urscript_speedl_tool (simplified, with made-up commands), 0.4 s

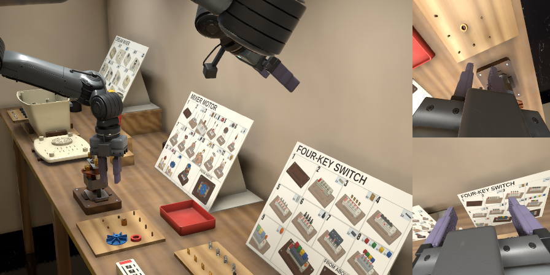R 153 244 1172, 66 65 37, 42 9 -90, 94. L -271 593 1465, 0 100 -1, -99 0 17, 29. Base. Camera 720, 0 31 95, 100 0 0

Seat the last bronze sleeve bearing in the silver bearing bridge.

right: speedl(in_tool([0.000, 0.000, 0.000, 0.00, 0.00, 0.00]), a=5)
right: rq_move(0)
left: speedl(in_tool([0.080, -0.071, 0.115, 0.01, 0.00, -1.30]), a=5)
left: rq_move(177)
set_base([0.000, 0.000, 0.000])
